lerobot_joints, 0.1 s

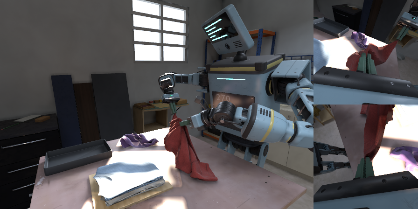R joints 104 83 -96 135 105 -55 -32, 329 -239 1053, 13 57 -81, 98 -21 1, 3. L joints 70 38 -63 106 95 -41 -29, 476 1 1074, 17 -90 -41, -98 -20 1, 4. Torso joints 499. Base. Camera 976 533 1330, -54 -81 -22, -83 56 -2
{"right_j1.pos": 103.8, "right_j2.pos": 83.4, "right_j3.pos": -96.0, "right_j4.pos": 135.2, "right_j5.pos": 104.6, "right_j6.pos": -55.2, "right_j7.pos": -32.2, "right_grip.pos": 3, "left_j1.pos": 70.1, "left_j2.pos": 38.0, "left_j3.pos": -62.7, "left_j4.pos": 106.4, "left_j5.pos": 94.6, "left_j6.pos": -40.9, "left_j7.pos": -28.6, "left_grip.pos": 3, "t1.pos": 499.0, "forward.pos": 0.0, "left.pos": 0.0, "turn_left.pos": 0.0}

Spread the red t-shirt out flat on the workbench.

{"right_j1.pos": 104.4, "right_j2.pos": 82.6, "right_j3.pos": -95.3, "right_j4.pos": 134.8, "right_j5.pos": 105.2, "right_j6.pos": -55.9, "right_j7.pos": -31.6, "right_grip.pos": 5, "left_j1.pos": 71.2, "left_j2.pos": 38.1, "left_j3.pos": -62.5, "left_j4.pos": 106.1, "left_j5.pos": 95.3, "left_j6.pos": -42.5, "left_j7.pos": -28.7, "left_grip.pos": 0, "t1.pos": 499.0, "forward.pos": -0.1, "left.pos": -0.1, "turn_left.pos": 0.0}
